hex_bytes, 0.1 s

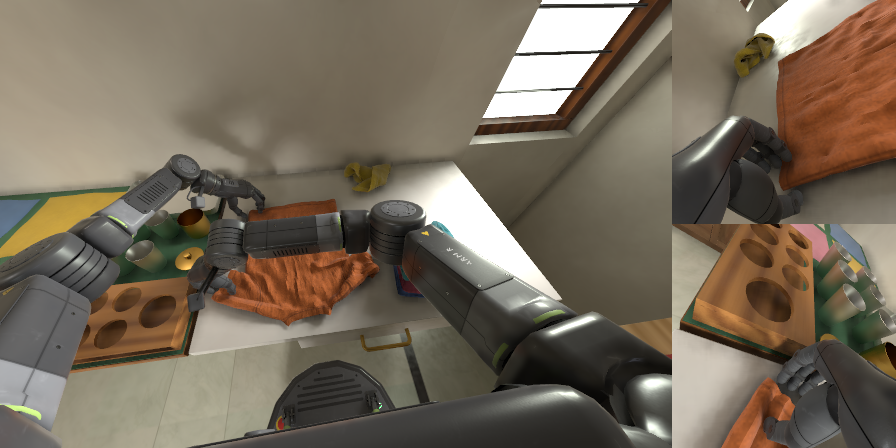R -282 535 232, 7 100 -1, -98 7 17, 40, tips 15 19 124, 21 75 125, 4 74 125, -13 75 121, -28 77 110. L -270 535 495, 8 100 4, -89 9 -44, 34, tips 15 -22 124, 21 -71 126, 4 -71 125, -13 -72 122, -27 -74 109. Base. Head -8 48. Camera 1382, 1 77 64, 100 -1 0

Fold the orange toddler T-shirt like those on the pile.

8007F37FE80D7FE80096A7FB81E8087FF7F17FF8008008008007EE8008007F48008047FD8068087F4802A4E7FF7F080680081B800800813800800819800800812800800800800800800
